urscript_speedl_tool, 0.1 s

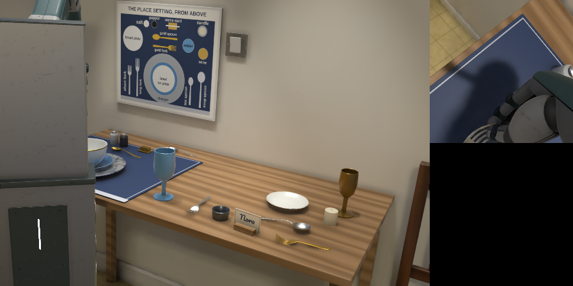R -511 495 1673, -25 80 -55, 33 60 73, 0, tips 15 40 124, 21 51 125, 4 52 124. Base. Camera 583, 2 29 96, 100 -6 0

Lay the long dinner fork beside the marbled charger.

speedl(in_tool([0.001, 0.006, 0.012, 0.00, 0.00, 0.00]), a=5)
rq_move(254)
set_thumb([0.000, 0.000, 0.000])
set_index([0.000, 0.000, 0.000])
set_middle([0.000, 0.000, 0.000])
set_base([0.000, 0.000, 0.00])
